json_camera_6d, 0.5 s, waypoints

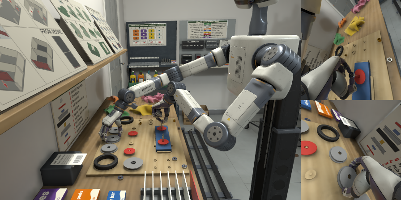R -193 189 1081, 3 95 30, -79 20 -58, 66, tips 15 6 124, 24 87 126, 6 87 125, -10 40 66, -21 39 59. L 55 120 1135, -11 98 14, 57 18 -80, 7, tips 18 -31 107, 18 -62 108, 6 -44 63, -10 -43 56, -22 -41 51. Base. Camera 522, -2 -96 -29
{"right": {"position": [-0.193, 0.189, 1.081], "rotation": [0.611, 0.219, -0.761, -0.791, 0.201, -0.578], "gripper": 0.066, "thumb": [0.015, 0.006, 0.124], "index": [0.024, 0.087, 0.126], "middle": [0.006, 0.087, 0.125], "ring": [-0.010, 0.040, 0.066], "little": [-0.021, 0.039, 0.059]}, "left": {"position": [0.055, 0.120, 1.135], "rotation": [0.813, 0.006, 0.582, 0.571, 0.180, -0.801], "gripper": 0.007, "thumb": [0.018, -0.031, 0.107], "index": [0.018, -0.062, 0.108], "middle": [0.006, -0.044, 0.063], "ring": [-0.010, -0.043, 0.056], "little": [-0.022, -0.041, 0.051]}, "base": [0.000, 0.000, 0.000]}

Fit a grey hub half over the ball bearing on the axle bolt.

{"right": {"position": [-0.193, 0.157, 1.072], "rotation": [0.611, 0.218, -0.761, -0.791, 0.202, -0.577], "gripper": 0.050, "thumb": [0.015, 0.019, 0.124], "index": [0.023, 0.081, 0.126], "middle": [0.006, 0.080, 0.125], "ring": [-0.010, 0.040, 0.060], "little": [-0.020, 0.039, 0.054]}, "left": {"position": [0.055, 0.122, 1.135], "rotation": [0.813, 0.006, 0.582, 0.572, 0.179, -0.801], "gripper": 0.000, "thumb": [0.018, -0.037, 0.103], "index": [0.019, -0.056, 0.105], "middle": [0.006, -0.044, 0.063], "ring": [-0.010, -0.043, 0.056], "little": [-0.021, -0.041, 0.051]}, "base": [0.000, 0.000, 0.000]}
